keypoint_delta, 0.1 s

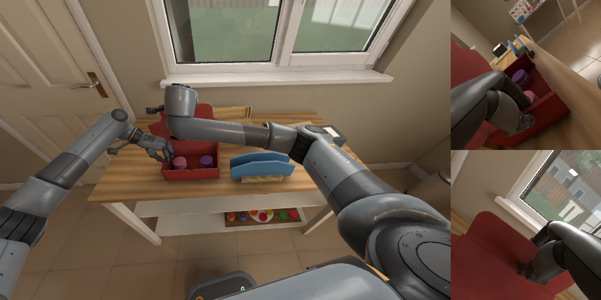R -143 315 521, -4 92 39, -7 -39 92, 0, tips 17 35 124, 24 51 125, 6 52 125, -13 52 122. L -260 494 429, 14 99 2, -99 14 -7, 5, tips 17 -34 124, 24 -55 125, 6 -56 125, -13 -56 122. Base. Camera 566, 0 71 70, 100 0 0

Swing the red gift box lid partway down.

R502515474497476552498473541t502517494i499490496m500496498r500497499 L499500500506500500495501500t502484495i499511496m500504498r500504498 B500500500
